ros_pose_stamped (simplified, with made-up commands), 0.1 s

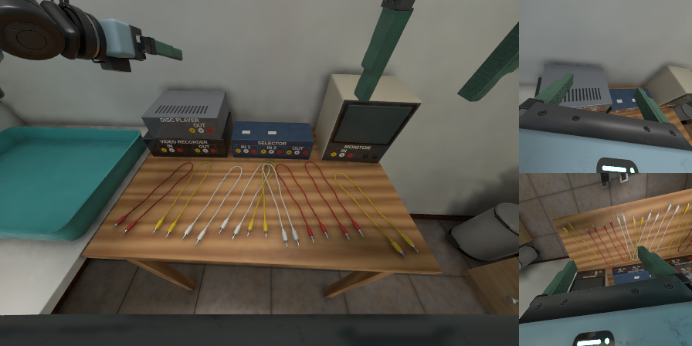R 395 -175 401, 0 0 -100, 0 100 0, 110. L 666 237 361, 84 -35 -41, -34 -94 10, 110. Base. Head 0 49. Camera 201 0 481, 66 0 -75, 0 -100 0
right_pose: {position: {x: 0.3949, y: -0.1753, z: 0.4015}, orientation: {x: 0.000, y: 1.000, z: 0.000, w: 0.001}}
right_gripper: {position: 0.1100}
left_pose: {position: {x: 0.6663, y: 0.2373, z: 0.3614}, orientation: {x: 0.833, y: -0.117, z: 0.524, w: 0.136}}
left_gripper: {position: 0.1100}
base: {forward: 0.0000, left: 0.0000, turn_left: 0.000}
head: {pan: 0.000, tilt: 0.851}

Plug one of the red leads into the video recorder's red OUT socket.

right_pose: {position: {x: 0.3950, y: -0.1754, z: 0.4014}, orientation: {x: 0.000, y: 1.000, z: 0.000, w: 0.001}}
left_pose: {position: {x: 0.6517, y: 0.2777, z: 0.2905}, orientation: {x: 0.905, y: -0.086, z: 0.408, w: 0.083}}
base: {forward: -0.0001, left: -0.0002, turn_left: 0.000}
